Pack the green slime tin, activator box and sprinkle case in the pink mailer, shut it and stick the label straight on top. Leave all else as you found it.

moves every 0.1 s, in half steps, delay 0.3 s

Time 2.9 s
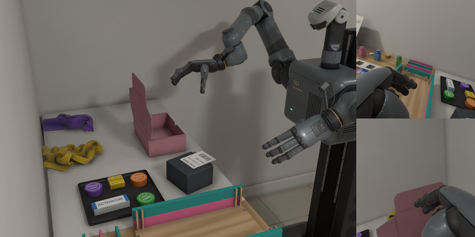C524 R512615582455567441412477541096t517487622i529606624m506607625r482607621e591565677 L573624488440565546561501579096t517513622i529394624m506393625r482393621e687648471

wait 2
Lr501511502
Lr504542495
Lr505562468
Lr503550450
Lr501522458
hold
Lr500501493
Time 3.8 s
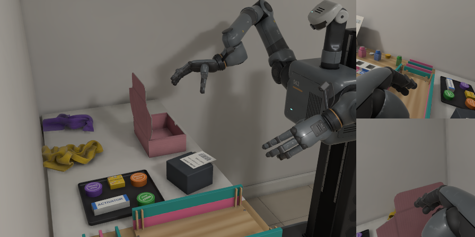C524 R512615582455567441412477541096t517487622i529606624m506607625r482607621e591565677 L573624488440565546561501579096t517513622i529394624m506393625r486439613e687648471

Lr500499495
hold
Rr501490501
Rr504458495
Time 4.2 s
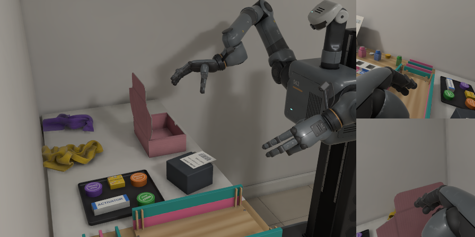C524 R512615582455567441412477541096t517487622i529606624m506607625r482607621e591565677 L573624488440565546561501579096t517513622i529394624m506393625r487461570e687648471

Rr505437468
Rr503451449
Rr501479456
Rr500497478
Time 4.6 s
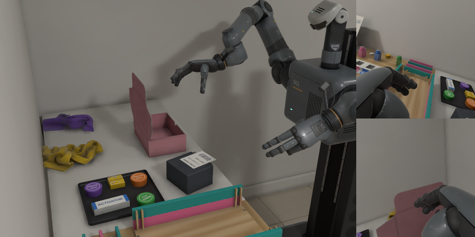C524 R512615582455567441412477541096t517487622i529606624m506607625r484589622e591565677 L573624488440565546561501579096t517513622i529394624m506393625r487460567e687648471

Rr500500492
hold
R500494500 L500494500
R500482500e500482500 L500480500e500482500
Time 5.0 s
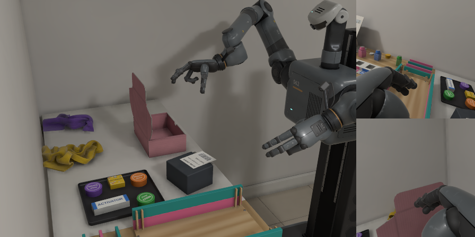C524 R512615582455567441412477541096t517487622i529606624m506607625r487540569e591565677 L573624488440565546561501579096t517513622i529394624m506393625r487460567e687648471

R500464500e500464500 L500464500e500464500
R500452500e502456502 L500452500e498454498
R502448500e502460502 L502450500e496454496
R500454500e500460502 L500456500e498458498
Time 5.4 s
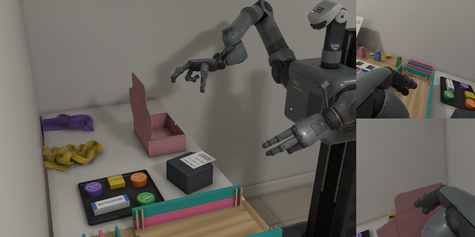C524 R512612582455567441412477541096t517487622i529606624m506607625r487540567e591562677 L573620488440565546561501579096t517513622i529394624m506393625r487460567e687644471

R500460500e500460500 L500460500e500460500
R500466500e500460500 L500464500e502462502
R500476500e498460496 L500476500e508468508
Re498476498 Le506486508
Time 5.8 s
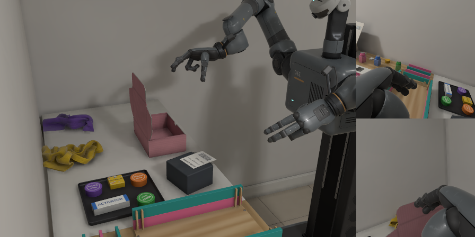C524 R512602582455567441412477541096t517487622i529606624m506607625r487540567e592555678 L573611488440565546561501579096t517513622i529394624m506393625r487460567e686636470

hold
hold
R500498500
hold
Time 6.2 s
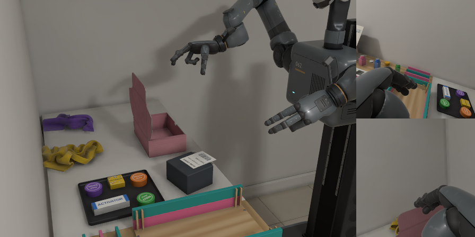C524 R512597582455567441412477541096t517487622i529606623m506607625r487540567e591547677 L573606488440565546561501579096t517513622i529394624m506393625r487460567e687630471

B502500497
B511500484
B523499466
R490504502 L490502500 B533498450
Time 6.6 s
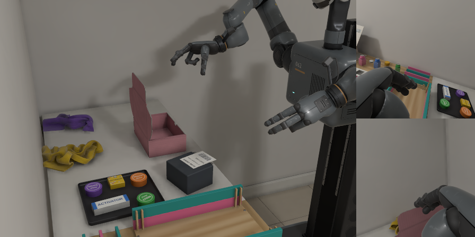C524 R512597582455567441412477541096t517487622i529606623m506607625r487540567e591548677 L573606488440565546561501579096t517513622i529394624m506393625r487460567e687630471

B535498447
L492500504 B531499456
B520499474
L512496499
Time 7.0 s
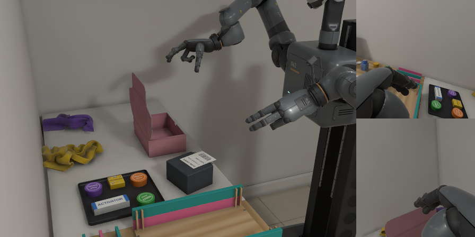C524 R505597591450567445416477548096t517487622i529606623m506607625r487540567e591548680 L558606492444565551568501573096t517513622i529394624m506393625r487460567e669630466

R514492496 L514496496
hold
R500500498
hold
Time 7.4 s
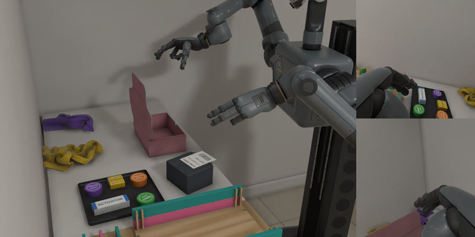C524 R496598603446567449420477556096t517487622i529606623m506607625r487540567e591548682 L539606499449566556574501567096t517513622i529394623m506393625r487460567e649630462

hold
hold
hold
hold
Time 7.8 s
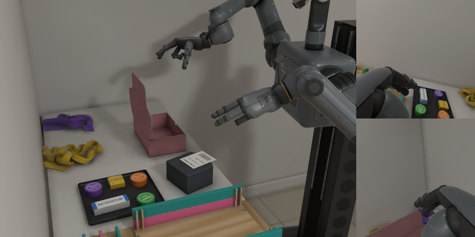C524 R497597601446567449420477555096t517487622i529606623m506607625r487540567e591548682 L541606498449565555574501567096t517513622i529394623m506393625r487460567e650630462

hold
hold
R502500500498500498500
R506502497493502495500
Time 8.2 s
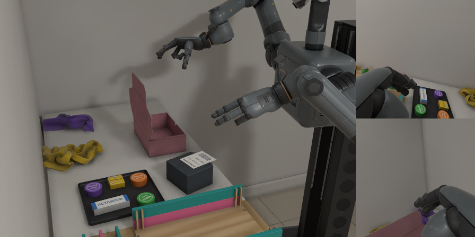C524 R497597601446567449420477556096t517487622i529606623m506607625r487540567e591548682 L541606498449565556574501567096t517513622i529394623m506393625r487460567e649630462

R507504495487502492500e502502502
R509506493480502489500e505502503
R513506488474504485500e505504509
R518506485467506480500e503508510
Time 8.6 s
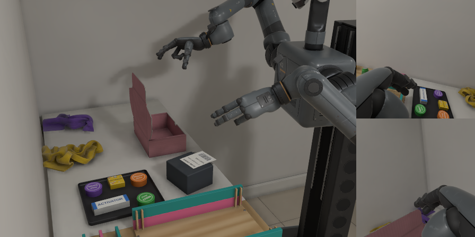C524 R497597601446567448420480557096t517487622i529606623m506607625r487540567e591548682 L541606498449565556574501567096t517513622i529394623m506393625r487460567e649630462

R522504481461506477500e506510511
R523500477454506474500e506510511
R523494473448508471500e504512514
R524486470443510469500e504514514
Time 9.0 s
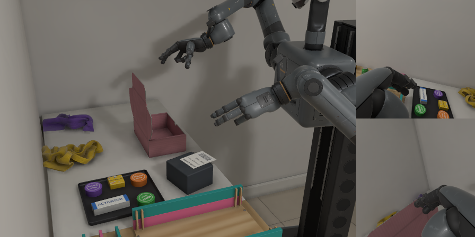C524 R500599599452561437421500561096t517487622i529606623m506607625r487540567e592549683 L541606498449565556574501567096t517513622i529394623m506393625r487460567e649630462

R524480468439512466500e504516516
R524470467432514463500e504518516
R520458467426516460500e502520518
R514448470421518456500e500522518
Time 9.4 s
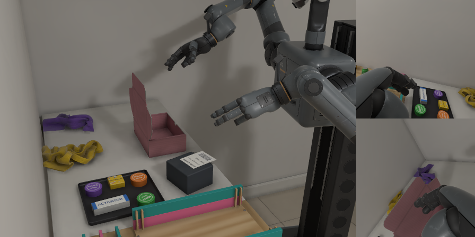C524 R506597592458543420429539559096t517487622i529606623m506607625r487540567e593551686 L541606498449565556574501567096t517513622i529394623m506393625r487460567e649630462

R509438475417520453500e500524518
R502430482415520451500e498526518
R493422491412522449500e496528519
R482420502410524446500e494528519
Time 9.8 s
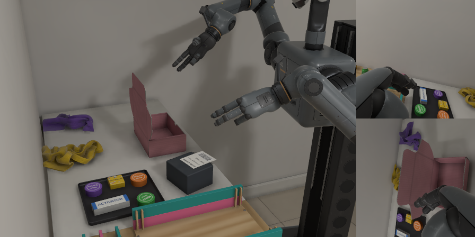C524 R510587585455509411455583532096t517487622i529606623m506607625r487540567e594555689 L541606498449565556574501567096t517513622i529394623m506393625r487460567e649630462

R474420516407524442500e494528517
R463426527407526440500e492528517
R455434538407526436500e490528515
R448446547408526434500e488528514
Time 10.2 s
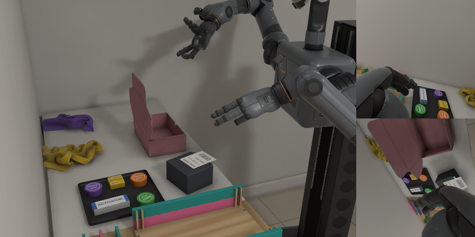C524 R507567584434473430497594466096t517487622i529606623m506607625r487540567e594561693 L541606498449565556574501567096t517513622i529394623m506393625r487460567e649630462

R443460554410526431500e485526512
R436476561412526431500e485526510
R432490566416528433500
R429502570420528434500
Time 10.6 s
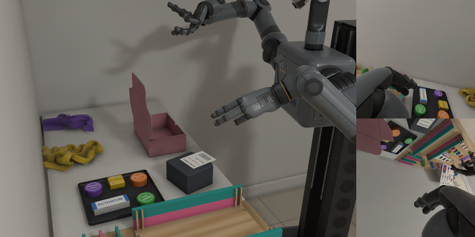C524 R497555593411473462519553418096t517487622i529606623m506607625r487540567e592565696 L541606498449565556574501567096t517513622i529394623m506393625r487460567e649630462

R429512572425528436500
R429524572429530437500e478522503
R433532572437530440500
R436540567442530441500
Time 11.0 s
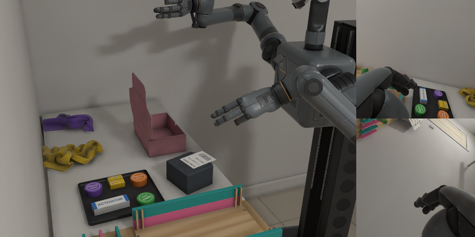C524 R482553608401508489510484402096t517487622i529606623m506607625r487540567e589570697 L541606498449565556574501567096t517513622i529394623m506393625r487460567e649630462

R444548562448528444500
R453548555457526449500e477508497
R464550545463522451500e479502495
R474546534467518452500e479502495
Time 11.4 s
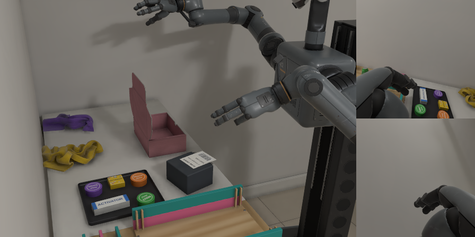C524 R468561624413549495473443422096t517487622i529606623m506607625r487540567e585574698 L541606498449565556574501567096t517513622i529394623m506393625r487460567e649630462

R483548523472514455500e479500493
R490544514474512459500e481498493
R497538506479508463500e481498493
R502532500481504466500e481498493
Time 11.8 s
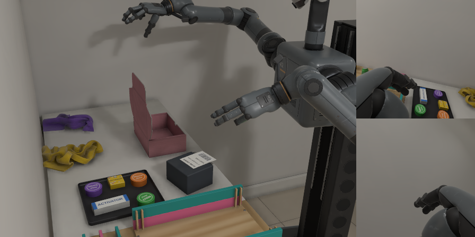C524 R461573633436576489439441448096t517487622i529606623m506607625r487540567e580576697 L541606498449565556574501567096t517513622i529394623m506393625r487460567e649630462

R505528495484504470500e487496494
R505524493486502474500e487496494
R507516491489500479500e487496494
R507512493492500483500e491496495
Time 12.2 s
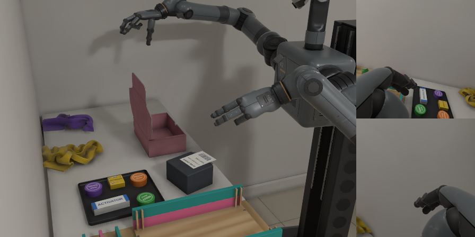C524 R461583634461589477419455462096t517487622i529606623m506607625r487540567e575575696 L541606498449565555574501567096t517513622i529394623m506393625r487460567e649630462

R505508495494500489500e495496497
R504506497497500492500
hold
hold
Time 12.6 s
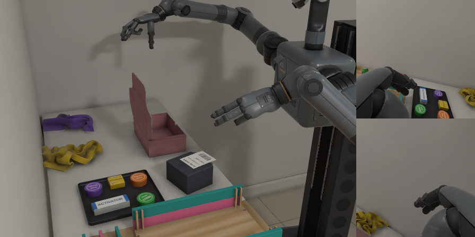C524 R462587632474592470413464465096t517487622i529606623m506607625r487540567e574574695 L540606498449565556574501567096t517513622i529394623m506393625r487460567e649630462

hold
L500500502
L501498506504502499500
L500496514508506501500
L497494521512512502500
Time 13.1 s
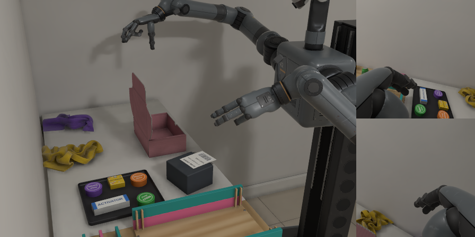C524 R463588632477592469412467466096t517487622i529606623m506607625r487540567e573574694 L541606498449565556574501567096t517513622i529394623m506393625r487460567e649630462

L498490529516516502500e494502499
L499484536522518501500e494500497
L500480542529522502500e490504497
L500472542535524503500e486510500
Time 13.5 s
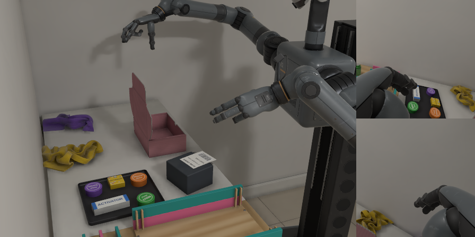C524 R463588632477592469412467466096t517487622i529606623m506607625r487540567e573574694 L540604503453560565579496561096t517513622i529394623m506393625r487460567e648631462

L500464542539524505500e484512500
L501454540545526506500e482510500
L501446534551526505500e480512501
L497438525555526505500e478510499
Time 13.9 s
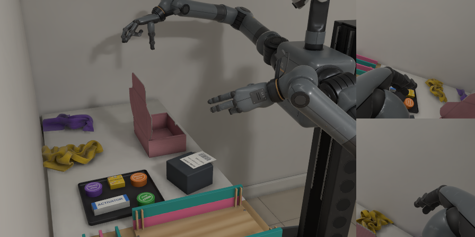C524 R463588632477592469412467466096t517487622i529606623m506607625r487540567e573574694 L541598513465541584589485544096t517513622i529394623m506393625r487460567e645632461

L493432511559524504500e476510499
L487430494565520501500e474514502
L479430477570518499500e474516503
L466434460574514496500e472512502
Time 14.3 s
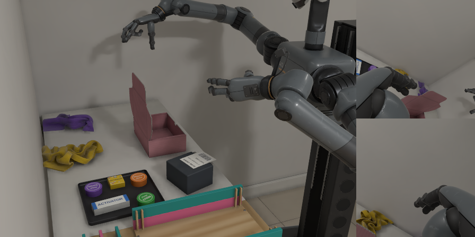C524 R463588632477592469412467466096t517487622i529606623m506607625r487540567e573574694 L541585519480508598595477521096t517513622i529394623m506393625r487460567e642634461

L454446442576510492500e472514502
L437462426577506486500e470514504
L419484412578502479500e470512504
L407510406577500471500e470510504
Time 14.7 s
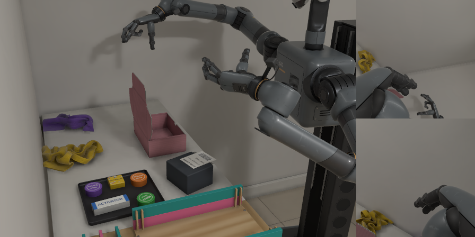C524 R463588632477592469412467466096t517487622i529606623m506607625r487540567e573574694 L535567511493452587595470491096t517513622i529394623m506393625r487460567e634636461

R500500500 L394540403576498464500e468512504
L385568409573496458500e468510504
L378596422570494450500e466506503
L372610447572500438500e458498500
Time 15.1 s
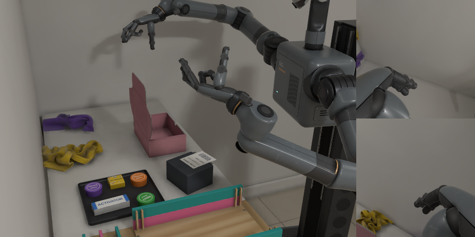C524 R463588632477592469412467466096t517487622i529606623m506607625r487540567e573574694 L515567490480415548588463470096t517513622i529394623m506393625r487460567e627639462

L369602483579508425500e445484493
L380588520582512416500
L400588548577512413500
L425594561571510412500e440456488
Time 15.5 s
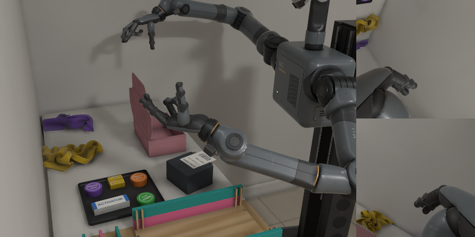C524 R463587632477592469412467466096t517487622i529606623m506607625r487540567e573574694 L489585476448415507572452450096t517513622i529394623m506393625r487460567e620639462

L452600565563506411500e444452489
L479602569554502410500e448446489
L498602563550496410500e452442490
L510592543551488416500e457438492
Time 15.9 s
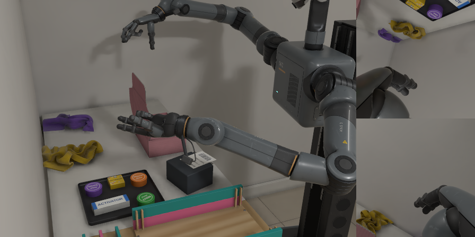C524 R463588632477592469412467466096t517487622i529606623m506607625r487540567e573574694 L468607485408467479535455418096t517513622i529394623m506393625r487460567e607633460

L515576520551482427500e465440493
L517560504548478437500e473444494
L518544496545476443500e479448495
L519532491540474450500e483452496
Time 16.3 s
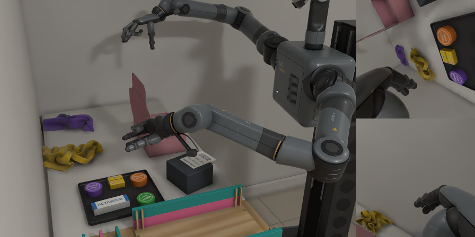C524 R463588632477592469412467466096t517487622i529606623m506607625r487540567e573574694 L468633497413543475517479404096t517513622i529394623m506393625r487460567e595618458

L521522491534474455500e488458498
L521514491529476462500e488464500
L519508491526478468500e492468499
L517506494521480473500e498472498
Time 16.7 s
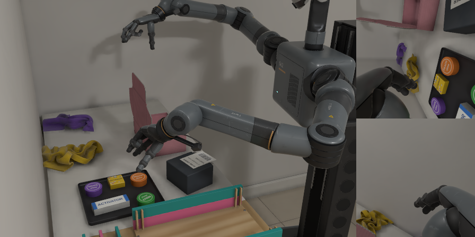C524 R463587632477592469412467466096t517487622i529606623m506607625r487540567e573574694 L473642496441579480531499405096t517513622i529394623m506393625r487460567e591608457

L513502492517484478500e494480501
L510498497512488484500e496486501
L508500497509492491500e498492500
Re500502500 L504498499503496496500e500496500
